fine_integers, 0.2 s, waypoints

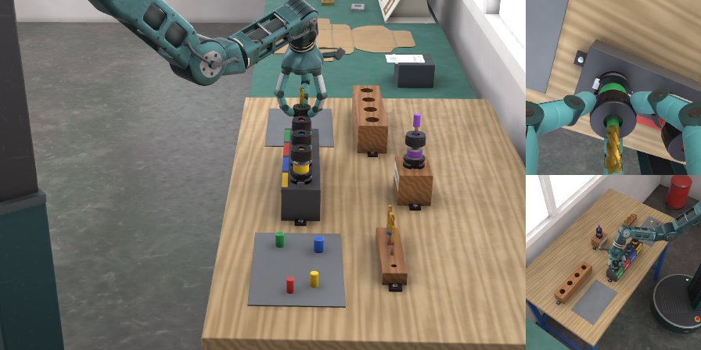R 626 86 139, -1 -1 -100, -71 -70 1, 37, tips 0 -27 152, 23 13 152, -23 14 152. Base. Camera -518 -1400 849, 52 74 -42, 82 -57 -1
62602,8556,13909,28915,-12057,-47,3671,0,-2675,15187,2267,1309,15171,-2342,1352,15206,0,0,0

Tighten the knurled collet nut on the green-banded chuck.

62604,8592,14028,25331,-18453,72,2204,0,-1727,14845,1120,661,14672,-1137,599,14655,0,0,0
